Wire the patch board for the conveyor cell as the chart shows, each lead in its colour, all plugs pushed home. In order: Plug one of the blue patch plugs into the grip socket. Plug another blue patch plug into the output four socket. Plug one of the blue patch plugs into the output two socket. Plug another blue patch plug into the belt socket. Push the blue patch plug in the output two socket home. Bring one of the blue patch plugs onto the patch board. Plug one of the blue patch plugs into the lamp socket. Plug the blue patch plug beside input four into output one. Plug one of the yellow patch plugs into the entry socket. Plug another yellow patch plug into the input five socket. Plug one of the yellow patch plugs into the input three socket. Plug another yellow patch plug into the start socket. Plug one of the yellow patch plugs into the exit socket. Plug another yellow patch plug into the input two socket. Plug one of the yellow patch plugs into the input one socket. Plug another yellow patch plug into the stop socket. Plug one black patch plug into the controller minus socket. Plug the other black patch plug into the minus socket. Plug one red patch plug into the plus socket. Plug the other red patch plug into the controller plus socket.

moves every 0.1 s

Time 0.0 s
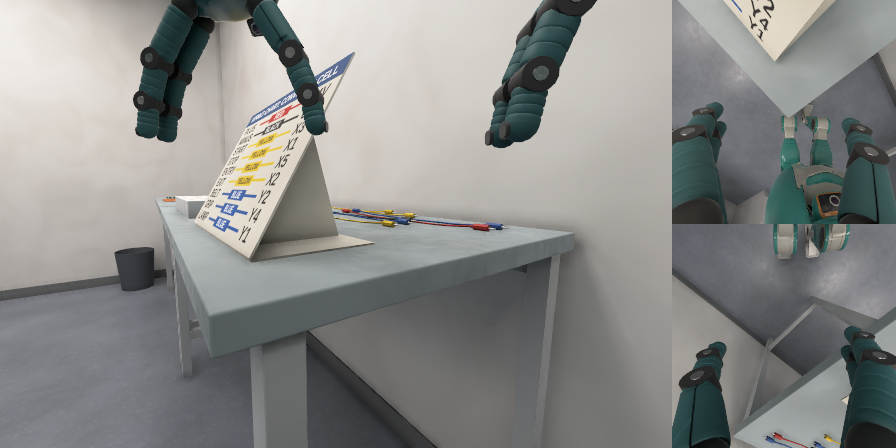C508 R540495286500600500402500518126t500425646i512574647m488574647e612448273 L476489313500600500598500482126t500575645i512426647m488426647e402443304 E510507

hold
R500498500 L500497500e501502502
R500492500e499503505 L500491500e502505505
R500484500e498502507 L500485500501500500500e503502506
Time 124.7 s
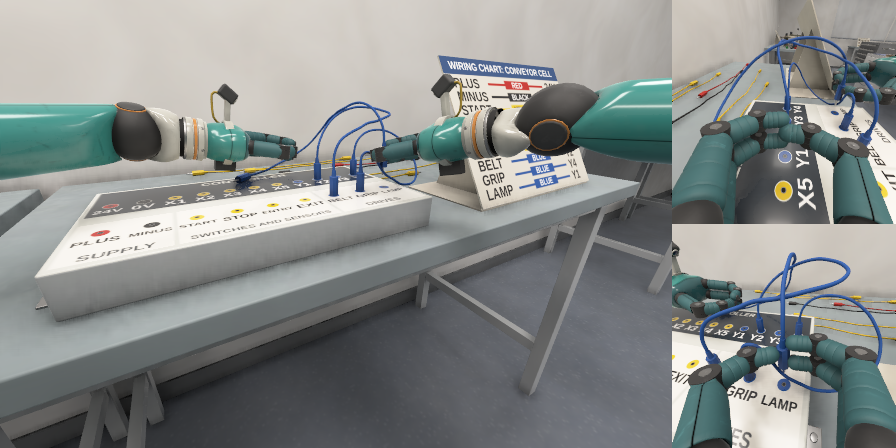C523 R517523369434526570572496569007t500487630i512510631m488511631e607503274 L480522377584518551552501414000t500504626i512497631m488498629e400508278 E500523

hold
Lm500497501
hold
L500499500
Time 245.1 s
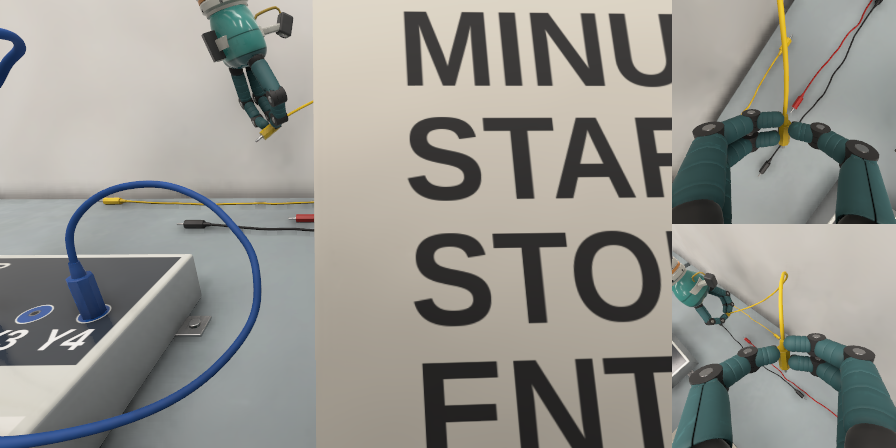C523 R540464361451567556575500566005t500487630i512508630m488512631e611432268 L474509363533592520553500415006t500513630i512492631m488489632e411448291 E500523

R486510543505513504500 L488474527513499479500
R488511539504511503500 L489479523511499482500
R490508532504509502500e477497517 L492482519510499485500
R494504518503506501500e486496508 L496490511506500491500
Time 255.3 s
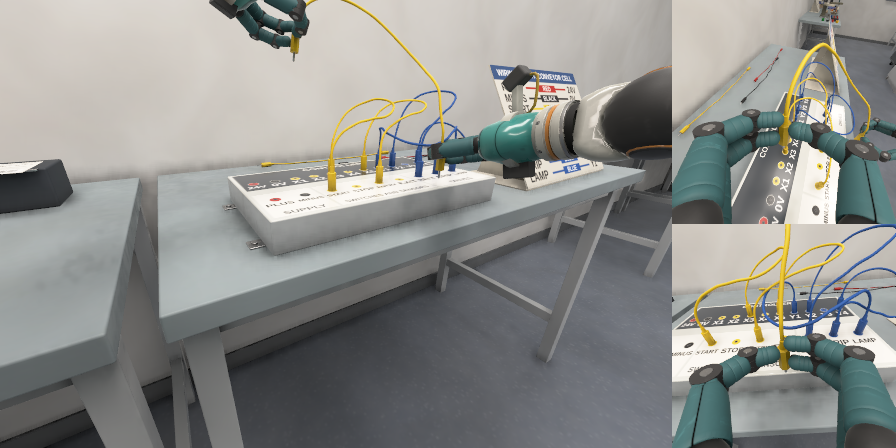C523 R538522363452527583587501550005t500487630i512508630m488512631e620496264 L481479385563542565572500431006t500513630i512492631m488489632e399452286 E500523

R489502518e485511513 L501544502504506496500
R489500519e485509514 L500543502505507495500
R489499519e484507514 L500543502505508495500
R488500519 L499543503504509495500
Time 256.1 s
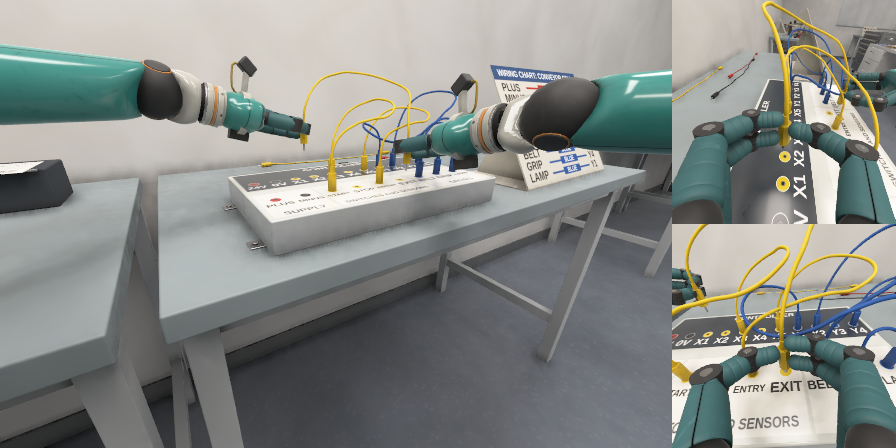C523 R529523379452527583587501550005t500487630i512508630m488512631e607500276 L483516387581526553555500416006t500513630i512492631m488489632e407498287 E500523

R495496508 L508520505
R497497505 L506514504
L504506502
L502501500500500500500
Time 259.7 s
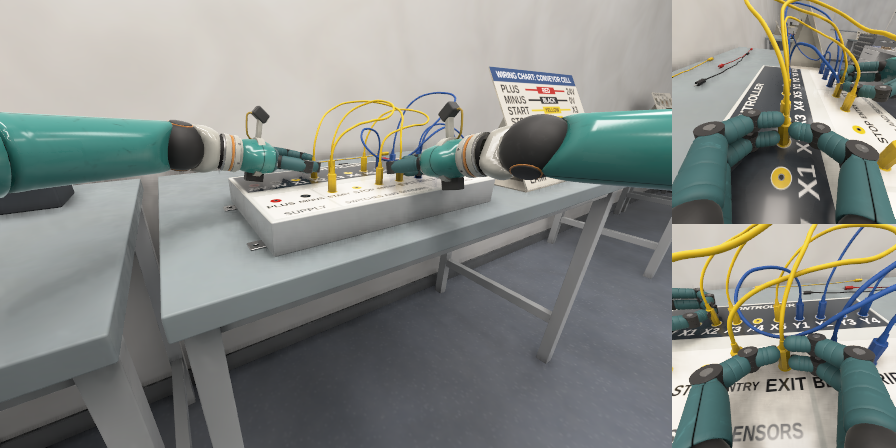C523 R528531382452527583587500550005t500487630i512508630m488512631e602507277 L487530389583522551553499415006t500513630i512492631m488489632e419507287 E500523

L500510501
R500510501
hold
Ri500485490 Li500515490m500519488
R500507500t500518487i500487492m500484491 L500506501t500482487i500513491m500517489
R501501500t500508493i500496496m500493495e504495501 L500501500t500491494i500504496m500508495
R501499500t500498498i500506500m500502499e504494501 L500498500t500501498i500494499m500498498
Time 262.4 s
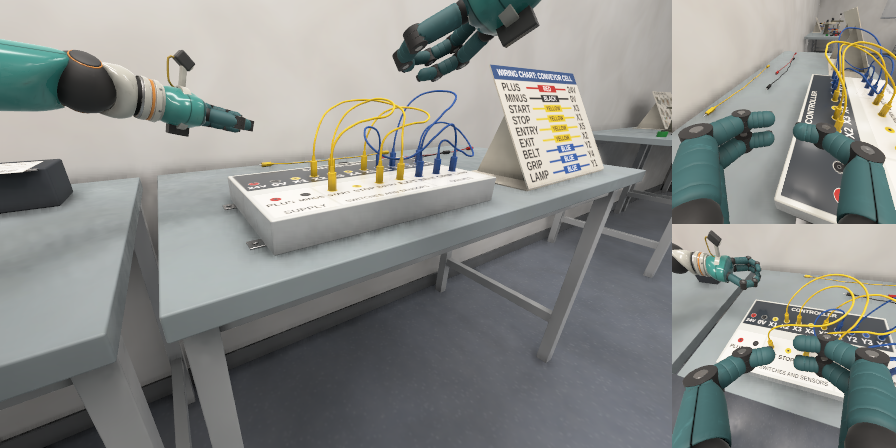C523 R520492352437554556566499575017t500483629i512517630m488517630e616457274 L453512393564528572573509432017t500518629i512483630m488483631e391491279 E500523

R505473483491483489500e496489502 L485499493492500517500
R523474486492482488500e500488497 L488499487490501521500
R536477487493482488500 L488498485490503522500
R543478488494483488500 L488499485490505522500
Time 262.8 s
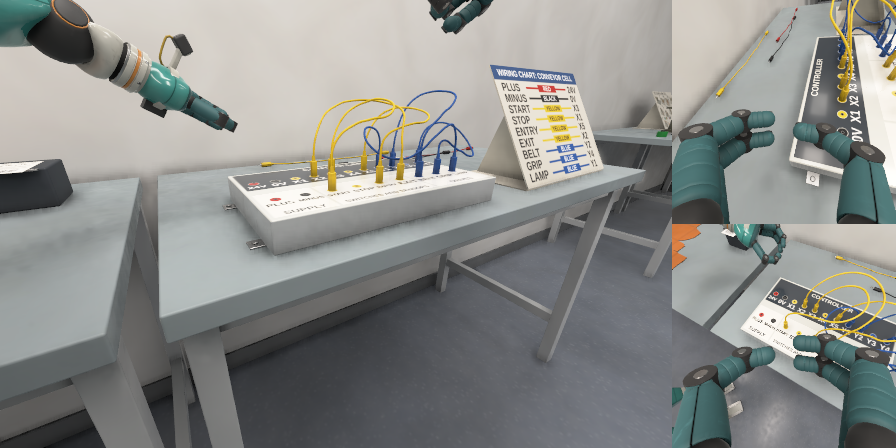C523 R528481345437571532544498590017t500483629i512517630m488517630e615452273 L446511388553554566567521429017t500518629i512483630m488483631e387472280 E500523

R545480489494483487500 L488501485491506523500
R545479489495483486500 L488499486492508523500
R545480489497483485500 L489499486493510523500
R545480490498483485500e493484500 L490499486495511522500
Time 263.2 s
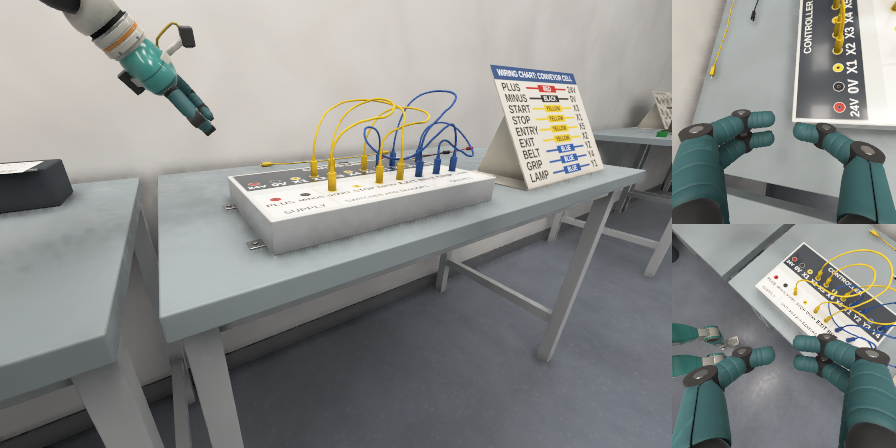C523 R549472339448584512519498598017t500483629i512517630m488517630e615448272 L440512381537577553549532419017t500518629i512483630m488483631e389462281 E500523

R545481490498483485500e493482499 L491499486496511522500
R543482490499484485500e493484500 L491499487497511521500
R538484491500486487500 L492500489498511518500
R529487493500490490500 L494500492499509514500
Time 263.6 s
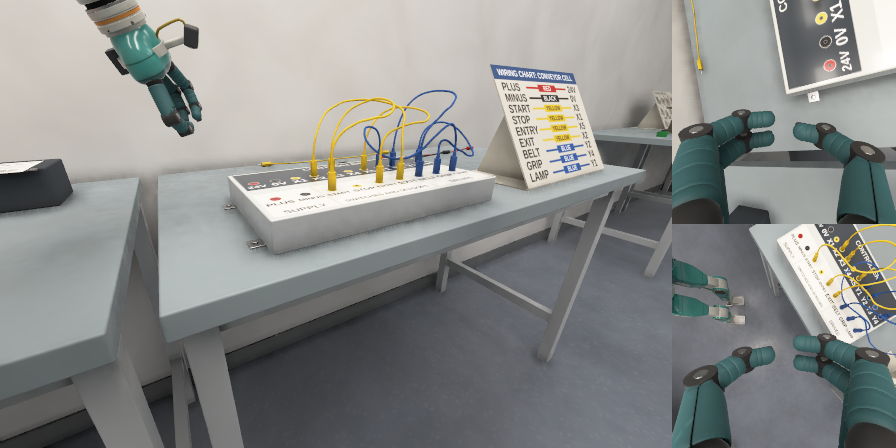C523 R567463334464593500494498600017t500483629i512517630m488517630e612441272 L436511375519588544523540411017t500518629i512483630m488483631e391456282 E500523

R515495497500495494500 L496501496
R504500500 L500500499500501502500
hold
hold
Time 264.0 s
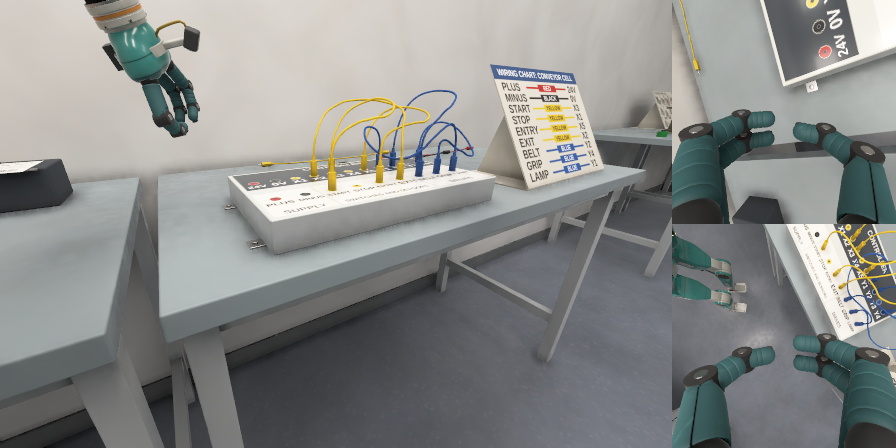C523 R571462333469595498489498599017t500483629i512517630m488517630e612440272 L435512374515589543517541410017t500518629i512483630m488483631e391456282 E500523

L500500500
hold
B502499501
B505496502
B509492504
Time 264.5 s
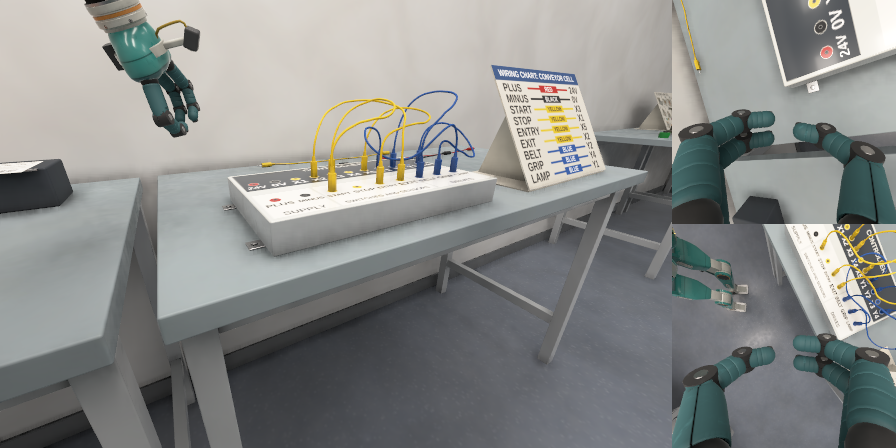C523 R571462333469595499489498599017t500483629i512517630m488517630e612440271 L435512374515589543517541410017t500518629i512483630m488483631e391456282 E500523

B514489506
B518486508
B522483509
B526480511
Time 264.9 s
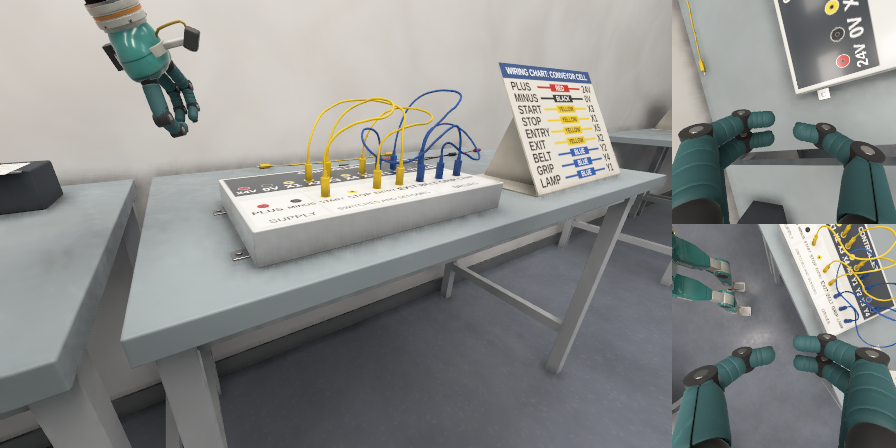C523 R571462333469595499489498599017t500483629i512517630m488517630e611440270 L435512374515589543517541410017t500518629i512483630m488483631e391456281 E500523

B530477513
B533474515
B536472516
B539470517
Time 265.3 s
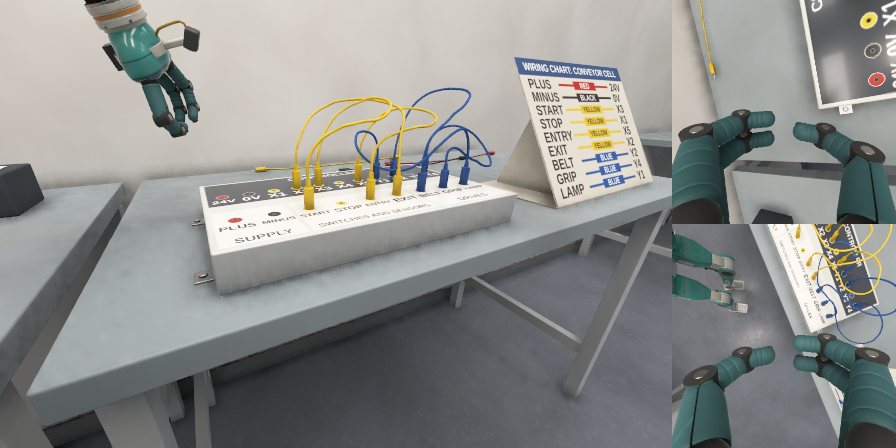C523 R571462333469595499489498599017t500483629i512517630m488517630e611440269 L435512374515589543517541410017t500518629i512483630m488483631e390456281 E500523

B542469518
B544467519
B546465519
B547464520
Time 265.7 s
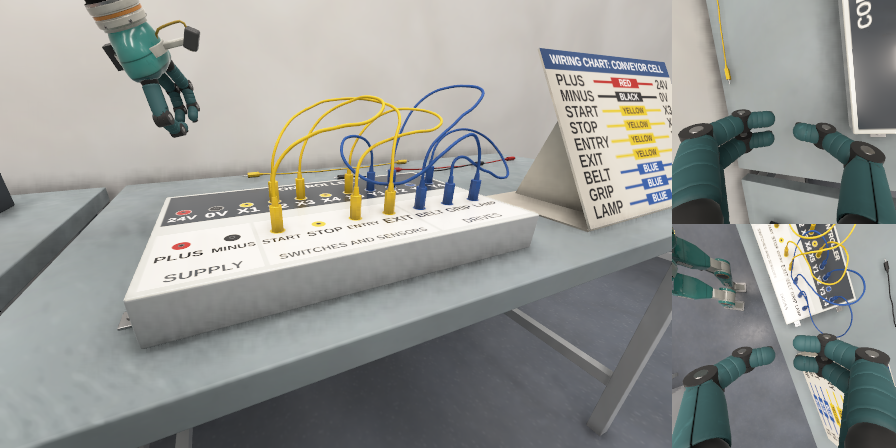C523 R571462333469595498489498599017t500483629i512517630m488517630e610440268 L435512374515589543517541410017t500518629i512483630m488483631e390456280 E500523

B548463521
B549463521
B549463521
B548463521
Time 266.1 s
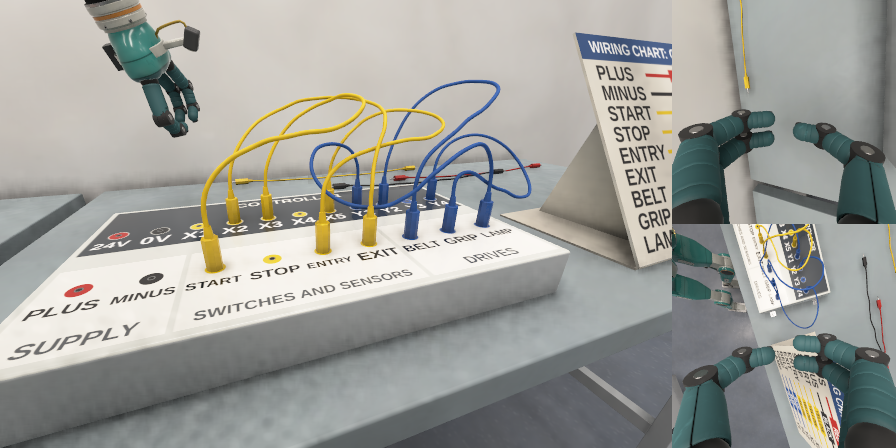C523 R571462333469595498489498599017t500483629i512517630m488517630e610440268 L435512374515589543517541410017t500518629i512483630m488483631e390456280 E500523

B548464521
B547464520
B546465520
B544467519
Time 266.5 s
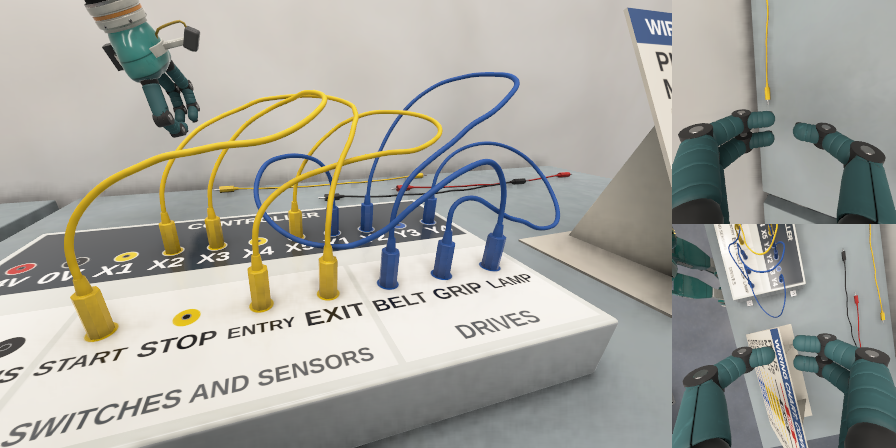C523 R571462333469595498489498599017t500483629i512517630m488517630e610440268 L435512374515589543517541410017t500518629i512483630m488483631e390456280 E500523

R500500500 B542468518
B539470517
B536472516
B533475514
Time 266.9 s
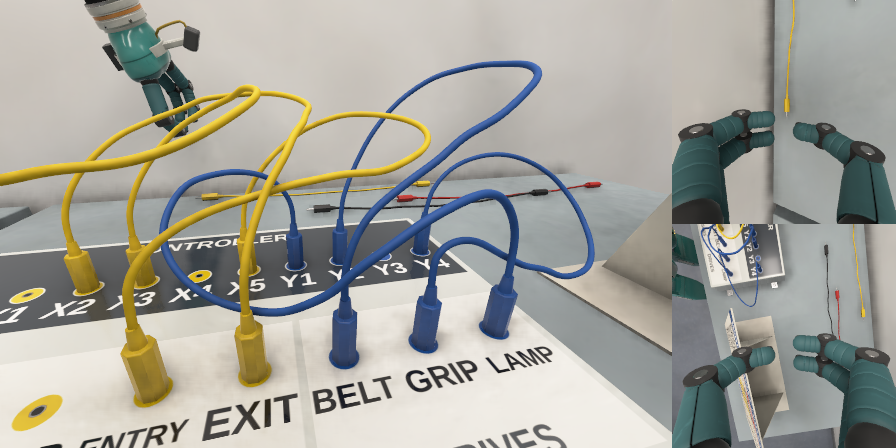C523 R571462334469595498489498599017t500483629i512517630m488517630e611440269 L435512374515589543517541410017t500518629i512483630m488483631e390456281 E500523

B530477513
B526480511
B522483510
B518486508
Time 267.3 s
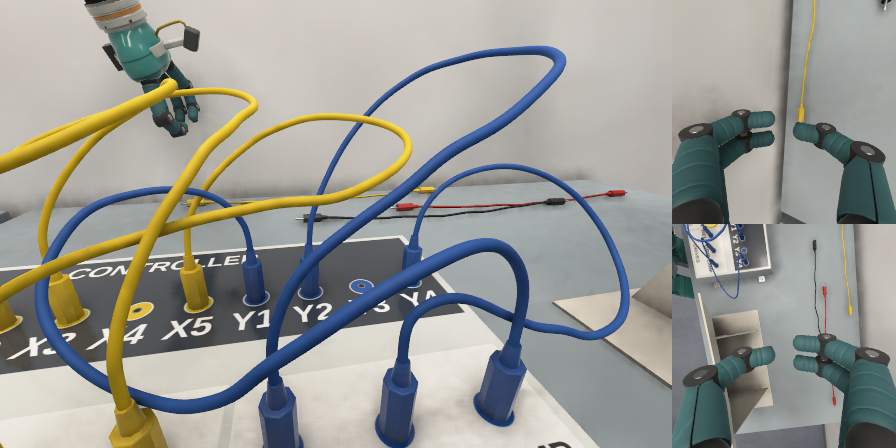C523 R571462334469595498489498599017t500483629i512517630m488517630e611440270 L435512374515589543517541410017t500518629i512483630m488483631e391456281 E500523

B514489506
B510492504
hold
hold
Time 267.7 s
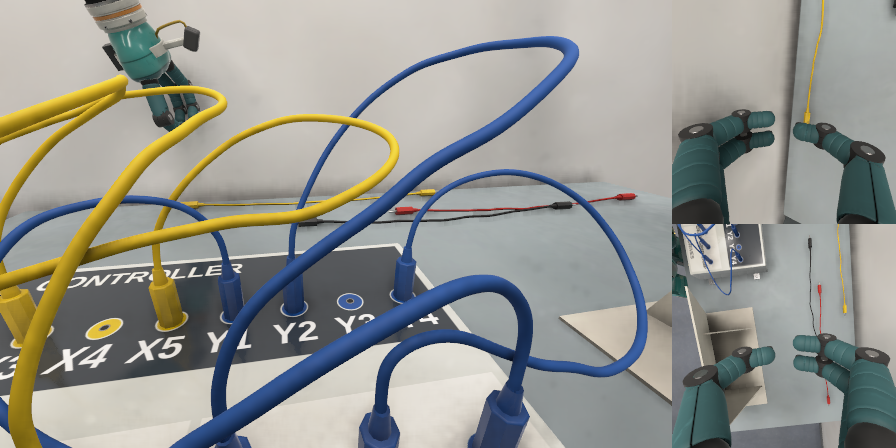C523 R571462334469595498489498599017t500483629i512517630m488517630e611440272 L435512374515589543517541410017t500518629i512483630m488483631e391456282 E500523

hold
hold
hold
hold
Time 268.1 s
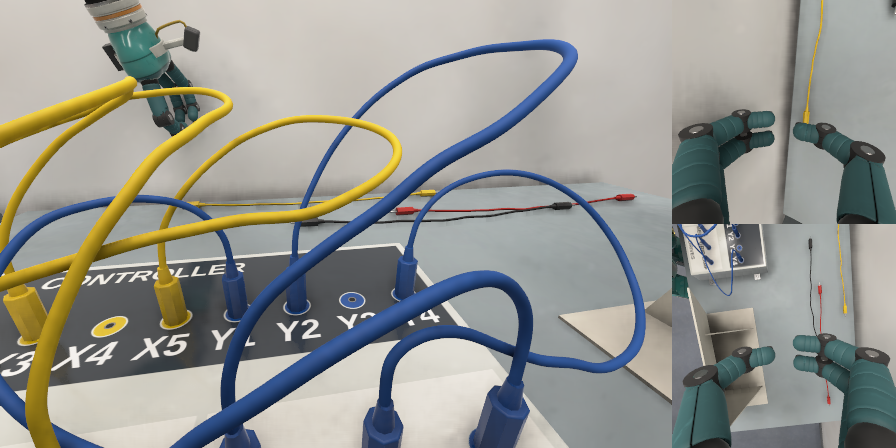C523 R571462334469595498489498599017t500483629i512517630m488517630e612440272 L435512374515589543517541410017t500518629i512483630m488483631e391456282 E500523

hold
hold
L501512500499498506500t500503500i500497500m500498500
L502526501497495512500
L503535502496493516500m500498500
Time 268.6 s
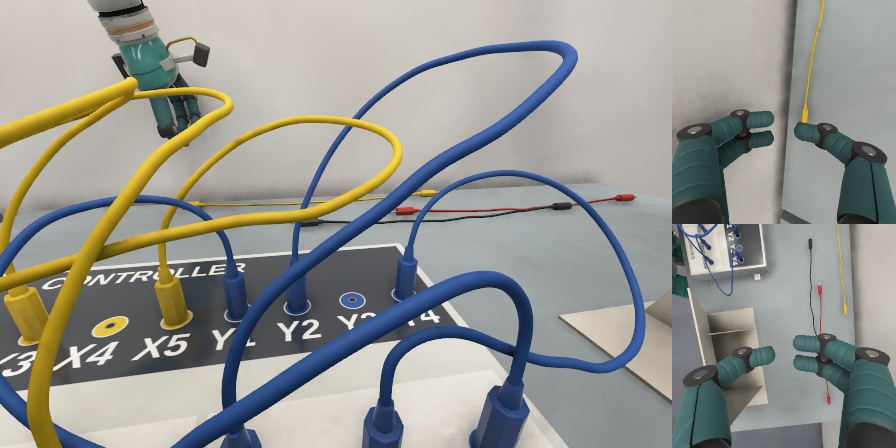C523 R571462334469595498489498599017t500483629i512517630m488517630e612440272 L435517374505591542516540410021t500520629i512482630m488482631e395457285 E500523

L502539502496492518500
L502541501497493517500
L501539501498494515500e530515515
L501533500499496511500e524513511
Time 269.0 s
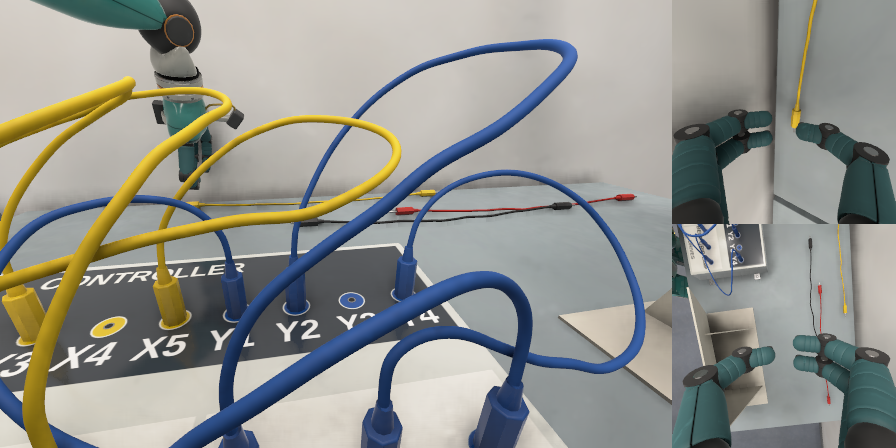C523 R571462334469595498489498599017t500483629i512517630m488517630e612440272 L435535375478591536516540410023t500520629i512480631m488481631e408463293 E500523

L501524500500498506500e514511506
L500513500
L500504500
hold
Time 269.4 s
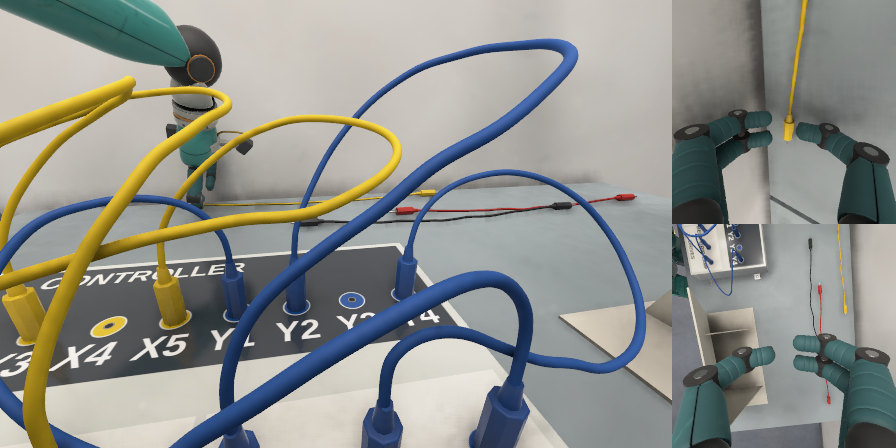C523 R571462334469595498489498599017t500483629i512517630m488517630e612440272 L435541375473589536515541410023t500520629i512480631m488481631e412466294 E500523

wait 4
L500500499
hold
hold
hold
Li500509503m500509503
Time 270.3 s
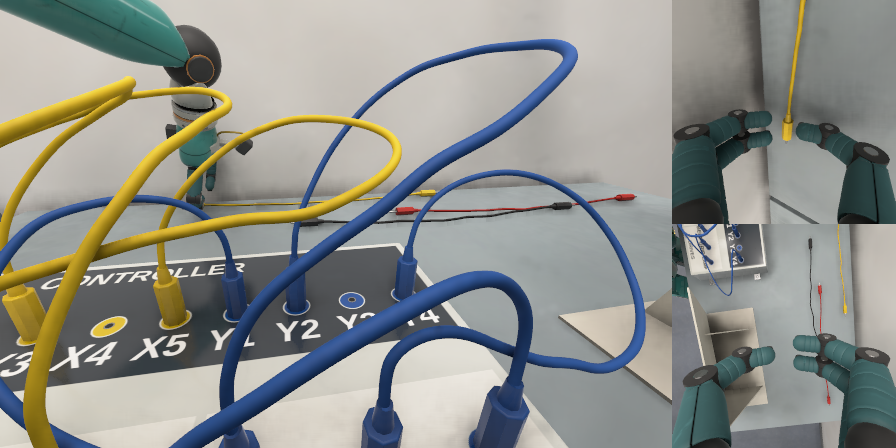C523 R571462334469595498489498599017t500483629i512517630m488517630e612440272 L435541375473589536515541410023t500520629i512480631m488481631e412466294 E500523

hold
Li500509503m500509503
Li500505504m500504504
Li500501504m500500504
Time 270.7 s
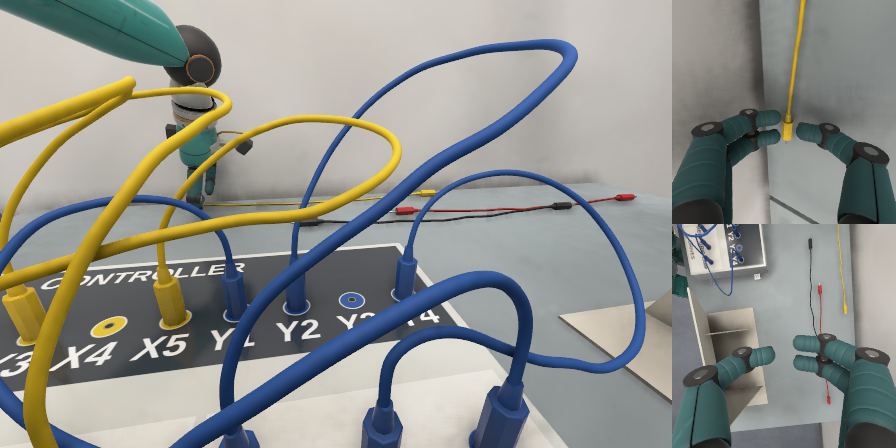C523 R571462334469595498489498599017t500483629i512517630m488517630e612440272 L435541375473589536515541410014t500521629i512489635m488490635e412466294 E500523

Li500498505m500498505
Li500496505m500496505
Li500495505m500495505
Li500495505m500495505
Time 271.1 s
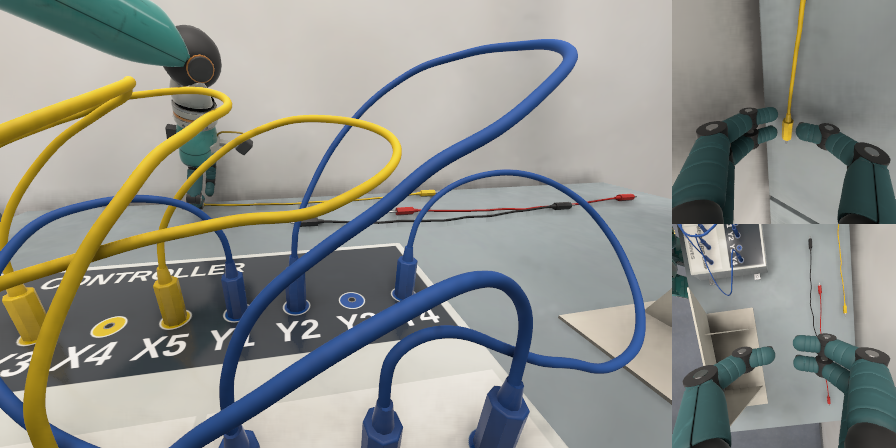C523 R571462334469595498489498599017t500483629i512517630m488517630e612440272 L435541375473589536515541410019t500520629i512485642m488485642e412466294 E500523

Li500495504m500494504
Li500495504m500495504
hold
L499501500
